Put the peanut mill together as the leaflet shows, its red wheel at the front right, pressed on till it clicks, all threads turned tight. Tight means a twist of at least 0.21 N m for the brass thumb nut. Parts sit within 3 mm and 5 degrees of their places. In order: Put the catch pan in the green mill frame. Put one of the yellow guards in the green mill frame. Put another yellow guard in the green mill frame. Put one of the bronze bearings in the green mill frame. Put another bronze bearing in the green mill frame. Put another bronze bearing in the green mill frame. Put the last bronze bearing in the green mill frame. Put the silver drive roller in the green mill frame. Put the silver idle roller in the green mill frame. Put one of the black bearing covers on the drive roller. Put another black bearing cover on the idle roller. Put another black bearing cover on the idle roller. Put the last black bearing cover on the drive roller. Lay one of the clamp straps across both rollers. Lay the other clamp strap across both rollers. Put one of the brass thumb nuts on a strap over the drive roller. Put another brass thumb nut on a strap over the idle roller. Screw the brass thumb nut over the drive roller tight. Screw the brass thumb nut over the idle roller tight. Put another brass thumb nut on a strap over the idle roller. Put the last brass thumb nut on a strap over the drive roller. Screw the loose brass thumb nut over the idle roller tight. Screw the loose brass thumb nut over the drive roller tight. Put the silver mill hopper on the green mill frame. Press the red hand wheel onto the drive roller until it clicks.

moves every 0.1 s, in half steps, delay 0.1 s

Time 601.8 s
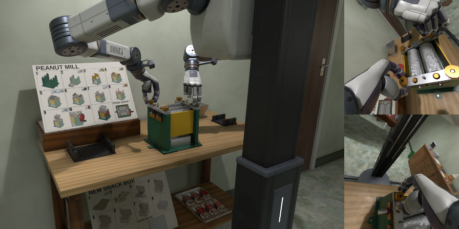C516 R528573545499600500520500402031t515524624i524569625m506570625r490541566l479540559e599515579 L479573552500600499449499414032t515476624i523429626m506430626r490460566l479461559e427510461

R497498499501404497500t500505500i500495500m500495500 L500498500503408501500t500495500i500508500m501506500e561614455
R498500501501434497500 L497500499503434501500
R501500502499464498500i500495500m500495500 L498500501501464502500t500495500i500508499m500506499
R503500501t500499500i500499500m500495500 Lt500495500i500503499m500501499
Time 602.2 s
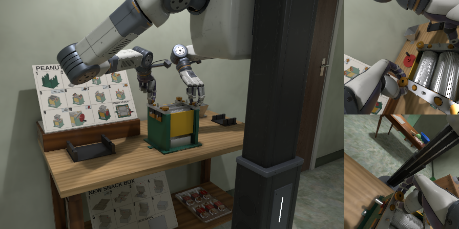C516 R528573545500600500563500422023t515527625i524566626m506565625r490541567l479539560e587513579 L479573552500600501493501400023t515473625i524434626m507434626r490460566l479461559e435525456

R500500500500496500500m500497500 Lt500495499i499506499m500503499
Rt501508498i499496499m500497499r500500499l500500499 L499500498500500500500t501487496i499508498m500506498r500500497l500499498
Rt502516496i499493498m500495497r500500497l501500497 Lt502481494i498512497m499509497l501500497
Rt501515496i499493498m500494497 Li498512496r500500497l501500497
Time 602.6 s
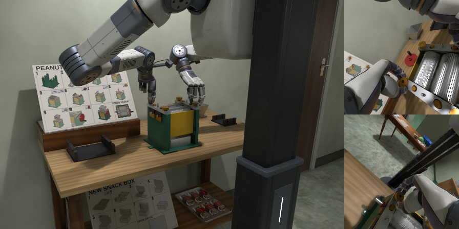C516 R528573545499600500564500423021t515528624i524565625m506564625r490541565l479539559e586513579 L479573552500600501495501400021t515471624i524436626m506435625r490460564l479461558e435526456

R500500500500526500500t501513497i499493498r500500497l501501497 L500500500498526501500t501488497i498510497m500506498r500500497l501499498
R502500499500566500500i499492498r500500497l501501497 L502502499498566501500i498509497r500500497l501500498e465448514
R502500499500594500500t501513497r500500497 L502502499500592500500t501487496m500506498r500500497l500500498e447408533
R500500500498598501500t502515496m500493497r500500497l500500498 L500500500500594500500t502485495i498510497m500507497r500500497l500500498e450394549
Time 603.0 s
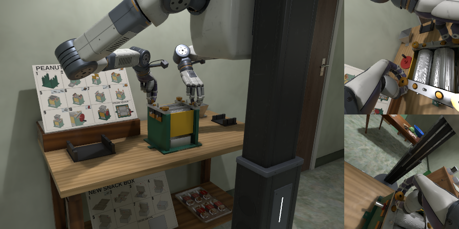C516 R528573545500600501532501405021t514528624i524564625m506564625r490540561l479540555e595515579 L479573552499600500459500409021t515471624i524436626m506435625r490460561l479461555e430516459

R500500500498592501500t503517495i498492497m500492497r500500497l500500498 L497500499499586498500t502482495i498511497m500508497l500500498e468408556
R502500499498590501500t503518495i498491497l500500498 L496500500499586498500t502482494r500499497l500499498
R502500499500592500500r500501497l500501498 L497500499499590498500i498512496
R502498499500594500500 L497500499500594500500l500499499e521500561
